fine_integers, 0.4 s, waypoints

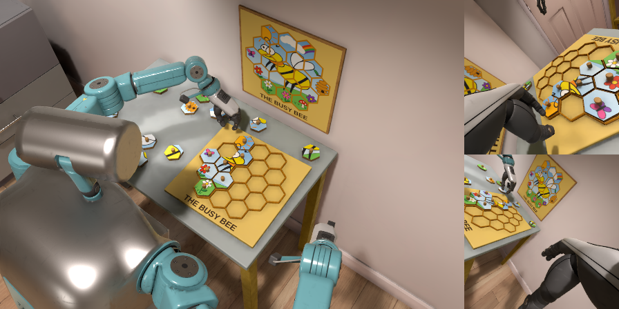R 379 -403 192, 0 0 -100, 97 26 0, 96, tips 15 -12 123, 21 106 124, 4 106 125. L 640 75 78, 0 1 -100, -22 98 1, 12, tips 15 -28 125, 15 -67 126, 6 -43 74. Base. Camera -13 -525 1104, 44 40 -80, 62 -78 -5
37938,-40339,19206,19144,24905,65,9600,1502,-1203,12307,2122,10564,12425,404,10633,12533,63965,7489,7787,3404,-31229,-80,1243,1535,-2759,12478,1533,-6656,12551,648,-4347,7385,0,0,0

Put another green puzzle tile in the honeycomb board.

37933,-40339,19210,19146,24900,53,9600,1500,-1198,12309,2123,10560,12426,403,10630,12534,69406,17972,7769,12644,-28731,-87,1225,1502,-2805,12478,1517,-6559,12547,643,-4356,7406,-8,-8,0
